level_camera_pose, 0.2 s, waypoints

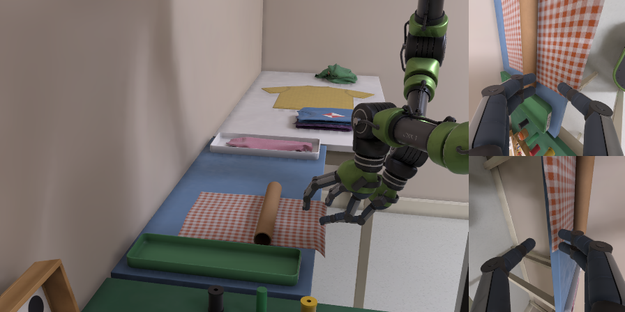R 259 587 1226, -85 50 16, -49 -87 9, 36, tips 0 -27 145, 12 26 147, -12 26 147. L 185 517 1069, -68 72 12, 71 69 -13, 34, tips 0 26 145, 12 -25 147, -12 -25 147. Base. Camera 1365, 0 34 94, 100 -1 0
R565647557415550516451413509036t500500500i500500500m500500500 L546629517432572512571569487034t500500500i500500500m500500500 B500500500

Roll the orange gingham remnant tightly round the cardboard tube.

R565647557415550516451414510036 L554634512422560515559580489036t500502500i500499500m500499500
